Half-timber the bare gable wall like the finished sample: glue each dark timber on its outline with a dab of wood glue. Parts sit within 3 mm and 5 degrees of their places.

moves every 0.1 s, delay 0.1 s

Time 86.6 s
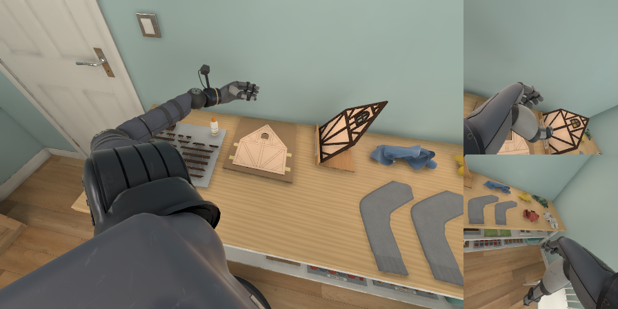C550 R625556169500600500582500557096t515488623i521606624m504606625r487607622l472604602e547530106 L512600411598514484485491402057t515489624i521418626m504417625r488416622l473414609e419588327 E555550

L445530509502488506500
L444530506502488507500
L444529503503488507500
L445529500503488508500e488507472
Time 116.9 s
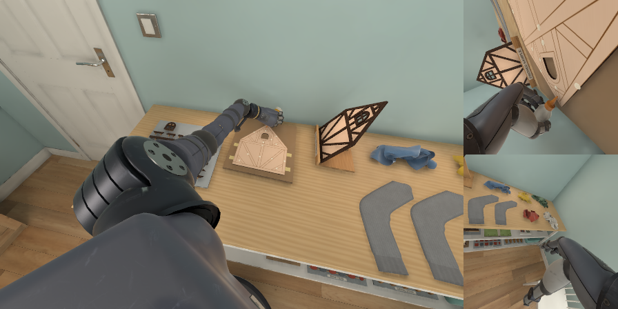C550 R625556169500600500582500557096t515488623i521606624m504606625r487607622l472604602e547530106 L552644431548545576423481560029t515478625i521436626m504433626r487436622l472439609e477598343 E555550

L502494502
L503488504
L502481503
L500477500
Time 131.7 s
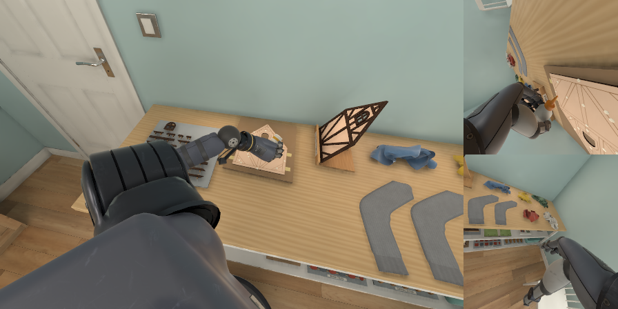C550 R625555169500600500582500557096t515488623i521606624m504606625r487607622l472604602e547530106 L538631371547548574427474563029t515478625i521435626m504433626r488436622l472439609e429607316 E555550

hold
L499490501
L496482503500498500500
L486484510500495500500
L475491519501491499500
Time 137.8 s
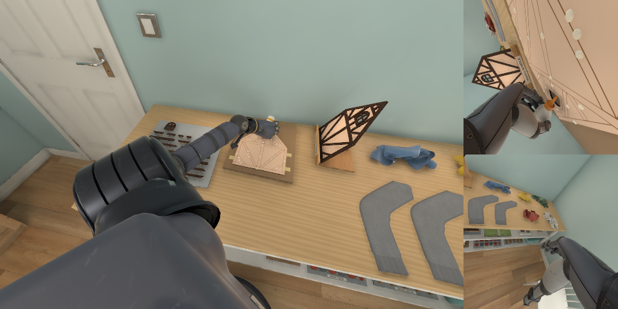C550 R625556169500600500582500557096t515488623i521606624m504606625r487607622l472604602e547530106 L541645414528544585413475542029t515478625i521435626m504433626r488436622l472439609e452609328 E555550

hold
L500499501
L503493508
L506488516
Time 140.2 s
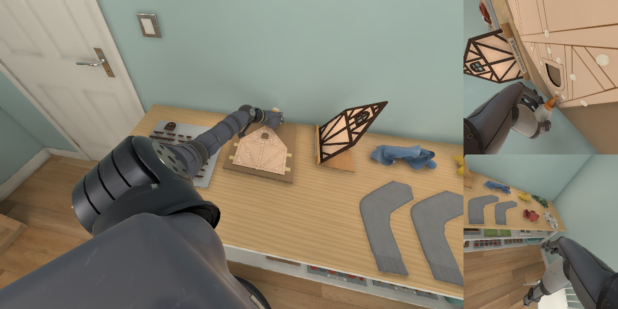C550 R625556169500600500582500557096t515488623i521606624m504606625r487607622l472604602e547530106 L549645430528544585413475542029t515478625i521435626m504433626r488436622l472439609e470603338 E555550

L501495502
L502488504
L502480504
L501476501
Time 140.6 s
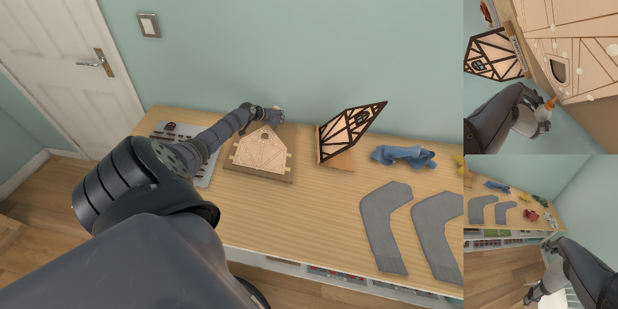C550 R625556169500600500582500557096t515488623i521606624m504606625r487607622l472604602e547530106 L550640432528544585413475542029t515478624i521435626m504433626r487436621l472439609e470602339 E555550

L500475500
L499477500
L500485500
hold
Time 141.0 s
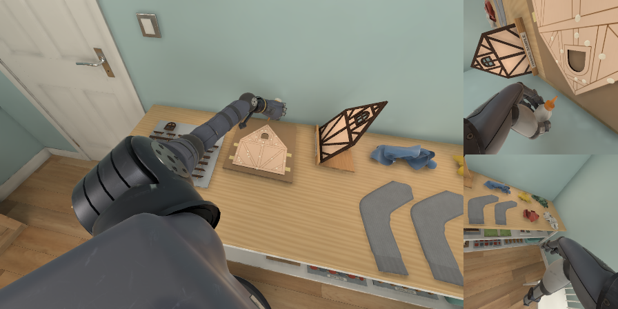C550 R625556169500600500582500557096t515488623i521606624m504606625r487607622l472604602e547530106 L550631432528544585413475542029t515478624i521435626m504433626r487436621l472439609e467600341 E555550

L500499500
hold
L499498500
L499491499
L497485497501501501500
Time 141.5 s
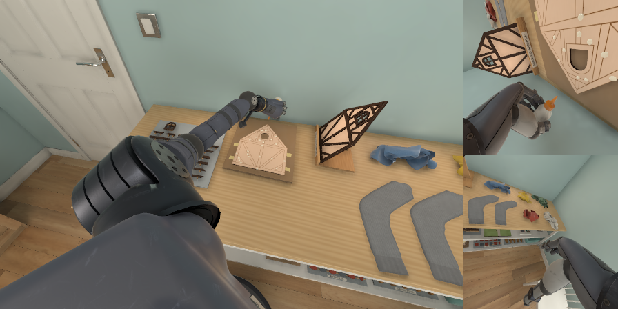C550 R625556169500600500582500557096t515488623i521606624m504606625r487607622l472604602e547530106 L550629431528544585413475542029t515478624i521435626m504433626r487436621l472439609e466599341 E555550

L488486489507503504500e479502496
L477492481512505507500e464505490
L470504474511505507500
L468515473507504505500
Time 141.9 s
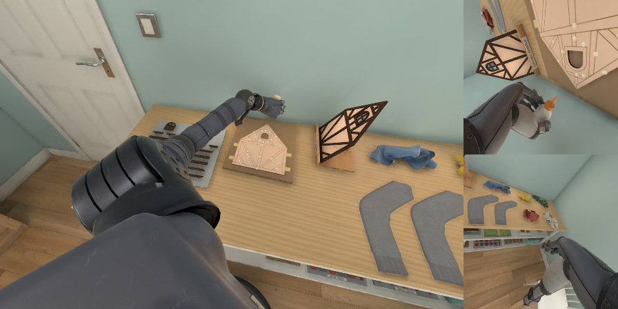C550 R625556169500600500582500557096t515488623i521606624m504606625r487607622l472604602e547530106 L543625426530536588417464542029t515478624i521435626m504433626r487436621l472439609e453601338 E555550

L473525477503502502500
L482528484
L490525491
L495520496
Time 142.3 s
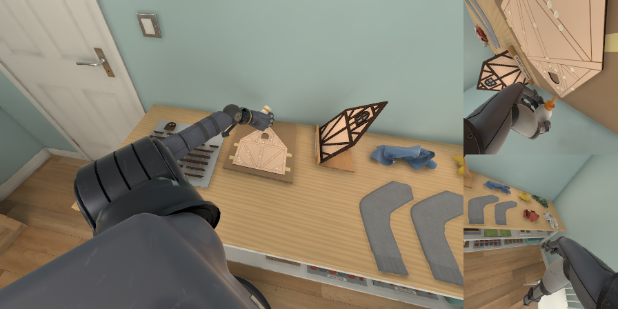C550 R625556169500600500582500557096t515488623i521606624m504606625r487607622l472604602e547530106 L533637417531533589419460543029t515478624i521435626m504433626r487436621l472439609e443603331 E555550

L498511498
hold
hold
L500506500501500501500
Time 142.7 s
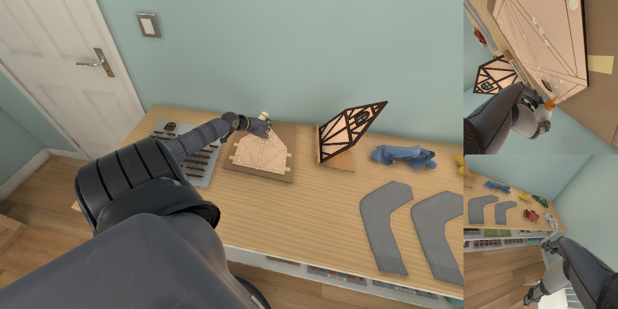C550 R625556169500600500582500557096t515488623i521606624m504606625r487607622l472604602e547530106 L532640416531533589419460543029t515478624i521435626m504433626r487436621l472439609e442603331 E555550

L500511500e504505497
L498512498e501505496
L495508496e496502496
L495505496500501500500e496501497
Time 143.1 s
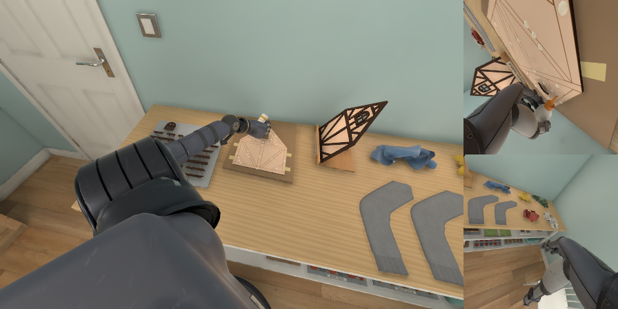C550 R625555169500600500582500557096t515488623i521606624m504606625r487607622l472604602e547530106 L532644416531533589420459543029t515478624i521435626m504433626r487436621l472439609e442605329 E555550

Le499500499
hold
L502499500
L506494504
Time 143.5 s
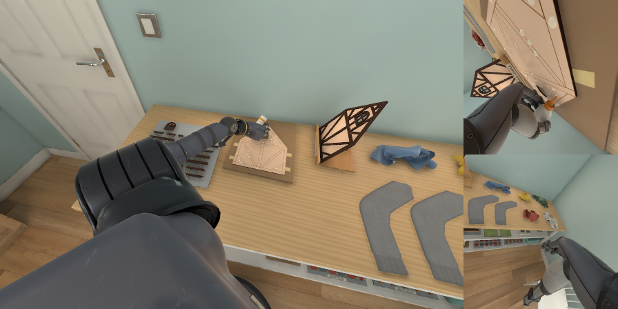C550 R625556169500600500582500557096t515488623i521606624m504606625r487607622l472604602e547530106 L531644415531533589420459543029t515478624i521435626m504433626r487436621l472439609e442605329 E555550

L513490508
L523494512
L530502512
L519506505
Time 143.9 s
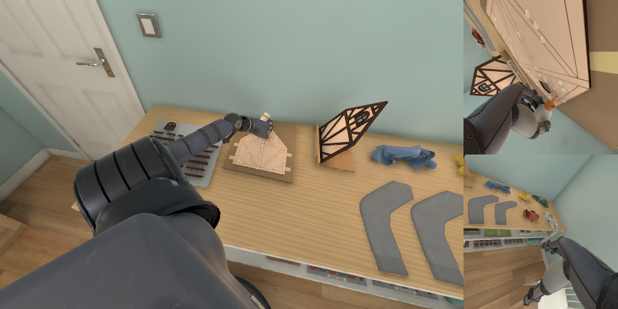C550 R625556169500600500582500557096t515488623i521606624m504606625r487607622l472604602e547530106 L540643420531533589420459543029t515478624i521435626m504433626r487436621l472439609e452605333 E555550

L503507498
L495504496
hold
hold
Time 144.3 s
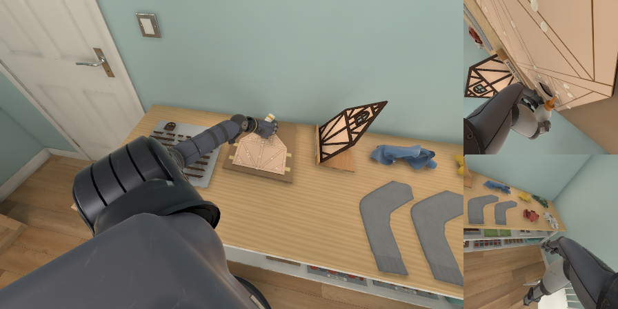C550 R625556169500600500582500557096t515488623i521606624m504606625r487607622l472604602e547530106 L541644419531533589420459543029t515478624i521435626m504433626r487436621l472439609e452606332 E555550

L501499501
L504494505
L505490511
L504494520
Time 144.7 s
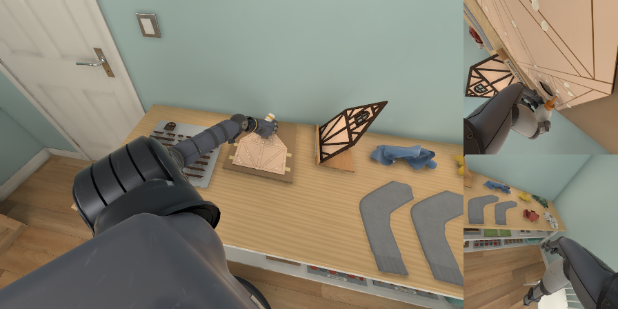C550 R625556169500600500582500557096t515488623i521606624m504606625r487607622l472604602e547530106 L541643420531532589420459543029t515478624i521435626m504433626r487436621l472439609e454605334 E555550

L501502524
L497506514
L495508501
L495504497
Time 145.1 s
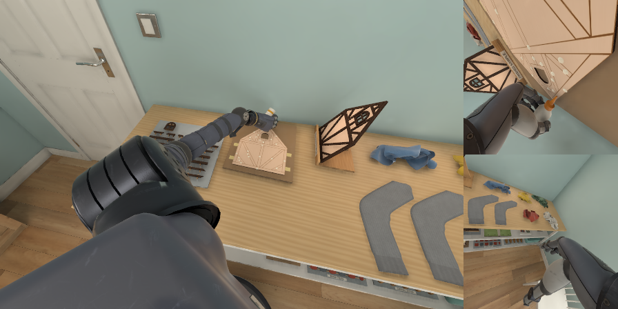C550 R625556169500600500582500557096t515488623i521606624m504606625r487607622l472604602e547530105 L541644427531533589420459543029t515478624i521435626m504433626r487436621l472439609e457603336 E555550

hold
hold
L502500500
L507495504
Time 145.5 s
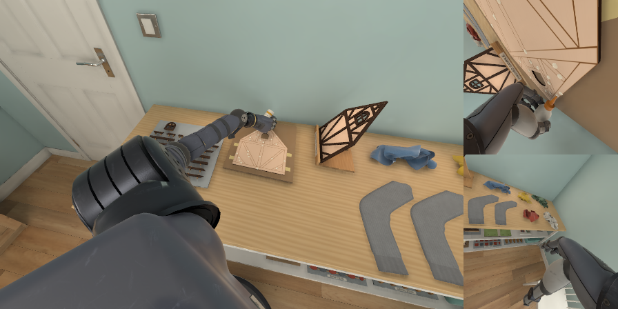C550 R625556169500600500582500557096t515488623i521606624m504606625r487607622l472604602e547530106 L541644427531533589420459543029t515478624i521435626m504433626r487436621l472439609e457603336 E555550

L515490508
L529493513
L538501515
L529503510
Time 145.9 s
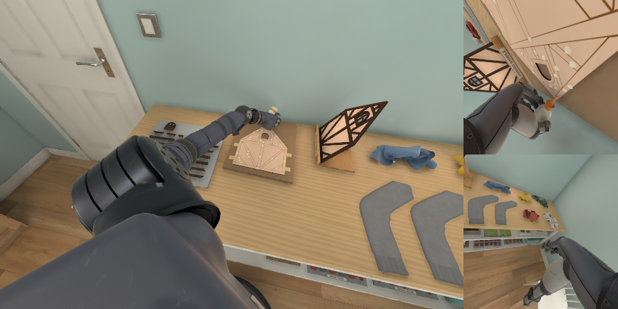C550 R625556169500600500582500557096t515488623i521606624m504606625r487607622l472604602e547530106 L552642432532533589420459543029t515478624i521435626m504433626r487436621l472439609e471601340 E555550

hold
hold
hold
hold
